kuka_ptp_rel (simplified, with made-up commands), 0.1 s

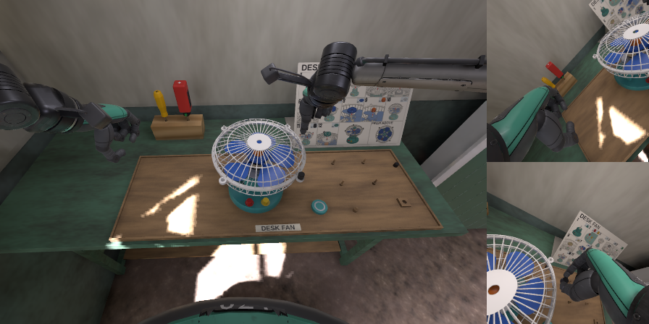R joints 101 47 -105 113 55 -76 88, 505 -154 1075, 0 -1 -100, 96 -27 0, 2, tips 15 34 124, 15 59 126, 7 44 66, -10 41 59, -22 40 54. L joints 71 86 -72 133 64 -60 40, 410 252 1090, 0 0 -100, -97 22 0, 14, tips 18 -26 107, 17 -68 108, 6 -43 74, -10 -40 66, -21 -39 59. Torso joints 374. Base. Head 0 49. Camera 87 0 1429, 64 0 -77, 0 -100 0

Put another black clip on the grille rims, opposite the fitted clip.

R: PTP_REL {A1 0.08, A2 -5.28, A3 0.71, A4 -4.16, A5 1.57, A6 -2.56, A7 2.58}
R: GRIP(0.0)
L: GRIP(14.0)
